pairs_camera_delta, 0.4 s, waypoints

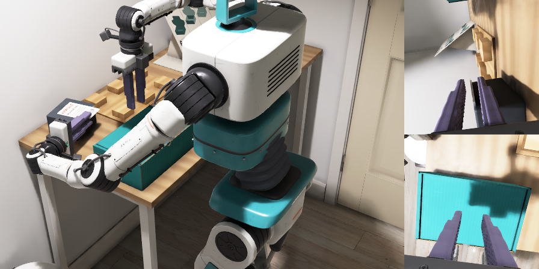R -193 -97 1733, 0 82 57, 55 -47 68, 35. L -365 -49 1882, 37 -48 79, -2 85 53, 21. Base. Camera 1106, 0 -82 -57

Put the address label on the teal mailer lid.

L: position x=+1 y=-2 z=+2 rotation rx=+0.1 ry=+0.2 rz=-0.4 grip=-21 | base forward=+0 left=+0 turn_left=+0.0
